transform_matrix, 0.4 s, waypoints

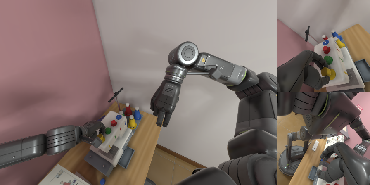R 232 -190 483, 0 0 -100, -64 77 0, 34, tips 15 22 125, 23 71 126, 7 71 125, -10 40 66, -21 39 59. L 355 88 289, 0 0 -100, -87 50 0, 20, tips 14 -27 124, 24 -62 125, 6 -62 126, -10 -43 56, -22 -42 51. Base. Camera 72 -30 779, 72 -26 -64, -33 -94 0
right matrix: -0.769 -0.639 -0.003 0.232 -0.639 0.769 0.003 -0.190 0.000 0.004 -1.000 0.483; gripper: 0.034; thumb: 0.015 0.022 0.125; index: 0.023 0.071 0.126; middle: 0.007 0.071 0.125; ring: -0.010 0.040 0.066; little: -0.021 0.039 0.059
left matrix: -0.500 -0.866 -0.003 0.355 -0.866 0.500 0.005 0.088 -0.003 0.005 -1.000 0.289; gripper: 0.020; thumb: 0.014 -0.027 0.124; index: 0.024 -0.062 0.125; middle: 0.006 -0.062 0.126; ring: -0.010 -0.043 0.056; little: -0.022 -0.042 0.051
base: 0.000 0.000 0.000

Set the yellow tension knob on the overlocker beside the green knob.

right matrix: -0.769 -0.639 0.000 0.232 -0.639 0.769 -0.001 -0.189 0.001 -0.001 -1.000 0.483; gripper: 0.033; thumb: 0.014 0.022 0.124; index: 0.024 0.071 0.125; middle: 0.007 0.070 0.125; ring: -0.010 0.040 0.065; little: -0.020 0.039 0.059
left matrix: -0.501 -0.865 -0.001 0.355 -0.865 0.501 0.003 0.090 -0.003 0.002 -1.000 0.285; gripper: 0.005; thumb: 0.014 -0.041 0.120; index: 0.023 -0.056 0.123; middle: 0.006 -0.055 0.123
